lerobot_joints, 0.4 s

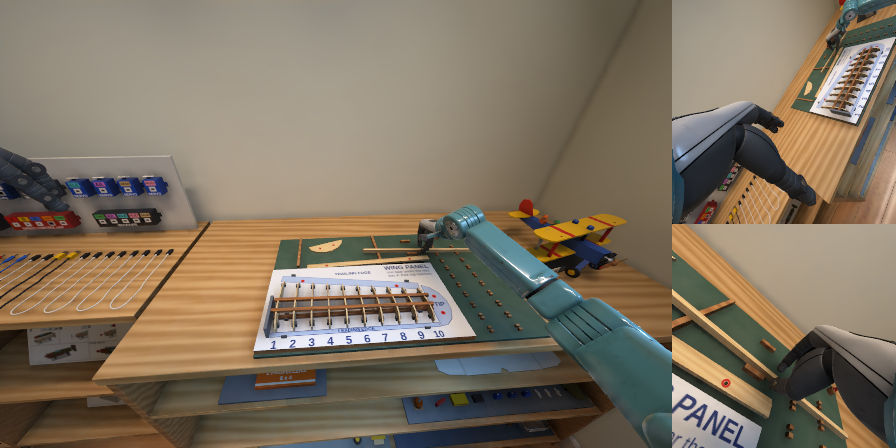R joints 50 49 -24 77 36 -60 26, 644 -487 40, 16 -4 -99, 94 -30 17, 5, tips 15 32 124, 15 61 126, 6 44 73. L joints 105 51 -43 98 95 -103 10, 478 257 368, 0 0 -100, -76 65 0, 96, tips 15 12 123, 21 -106 124, 4 -106 125. Torso joints 252. Base. Head -19 32. Camera 176 -29 489, 81 -27 -52, -32 -95 0
{"right_j1.pos": 49.6, "right_j2.pos": 49.4, "right_j3.pos": -23.8, "right_j4.pos": 76.8, "right_j5.pos": 36.2, "right_j6.pos": -59.5, "right_j7.pos": 25.5, "right_grip.pos": 5, "right_thumb_x.pos": 15.0, "right_thumb_y.pos": 32.5, "right_thumb_z.pos": 124.2, "right_index_x.pos": 15.5, "right_index_y.pos": 61.2, "right_index_z.pos": 125.6, "right_middle_x.pos": 6.3, "right_middle_y.pos": 43.8, "right_middle_z.pos": 72.6, "left_j1.pos": 104.7, "left_j2.pos": 51.3, "left_j3.pos": -42.9, "left_j4.pos": 98.3, "left_j5.pos": 95.4, "left_j6.pos": -103.1, "left_j7.pos": 9.7, "left_grip.pos": 100, "left_thumb_x.pos": 15.2, "left_thumb_y.pos": 12.0, "left_thumb_z.pos": 123.1, "left_index_x.pos": 21.2, "left_index_y.pos": -105.7, "left_index_z.pos": 124.2, "left_middle_x.pos": 4.1, "left_middle_y.pos": -106.2, "left_middle_z.pos": 125.3, "t1.pos": 252.0, "forward.pos": 0.0, "left.pos": 0.0, "turn_left.pos": 0.0, "pan.pos": -18.8, "tilt.pos": 31.6}

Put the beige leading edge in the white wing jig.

{"right_j1.pos": 59.7, "right_j2.pos": 45.6, "right_j3.pos": -26.9, "right_j4.pos": 65.5, "right_j5.pos": 40.7, "right_j6.pos": -68.1, "right_j7.pos": 17.5, "right_grip.pos": 10, "right_thumb_x.pos": 15.1, "right_thumb_y.pos": 29.2, "right_thumb_z.pos": 124.8, "right_index_x.pos": 15.0, "right_index_y.pos": 65.3, "right_index_z.pos": 125.7, "right_middle_x.pos": 6.3, "right_middle_y.pos": 43.8, "right_middle_z.pos": 74.2, "left_j1.pos": 104.7, "left_j2.pos": 51.3, "left_j3.pos": -42.8, "left_j4.pos": 98.3, "left_j5.pos": 95.4, "left_j6.pos": -103.1, "left_j7.pos": 9.8, "left_grip.pos": 100, "left_thumb_x.pos": 15.2, "left_thumb_y.pos": 12.0, "left_thumb_z.pos": 123.1, "left_index_x.pos": 21.2, "left_index_y.pos": -105.7, "left_index_z.pos": 124.2, "left_middle_x.pos": 4.1, "left_middle_y.pos": -106.2, "left_middle_z.pos": 125.3, "t1.pos": 252.0, "forward.pos": 0.0, "left.pos": -0.2, "turn_left.pos": 0.0, "pan.pos": -18.7, "tilt.pos": 31.6}
